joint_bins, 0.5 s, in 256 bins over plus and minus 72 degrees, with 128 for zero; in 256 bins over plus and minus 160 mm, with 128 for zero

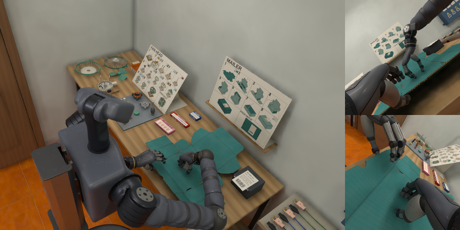R joints 59 26 -74 88 85 -60 -40, 495 8 21, 0 0 -100, -3 100 0, 34, tips 15 23 124, 20 72 125, 4 72 126, -12 72 122, -28 74 109. L joints 31 43 -98 136 -53 -85 89, 373 74 60, 65 -12 -75, -74 14 -66, 44, tips 13 -19 125, 21 -78 125, 4 -77 125, -12 -78 122, -28 -80 109. Torso joints 675. Base. Camera -190 -647 1211, 49 57 -66, 81 -58 9

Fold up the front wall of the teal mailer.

128 129 129 129 129 128 128 99 128 128 128 129 129 128 128 128 127 128 128 128 128 128 128 128 128 128 128 128 128 128 112 129 130 128 128 128 128 128 128 128 128 128 128 128 128 128 128 128 128 128
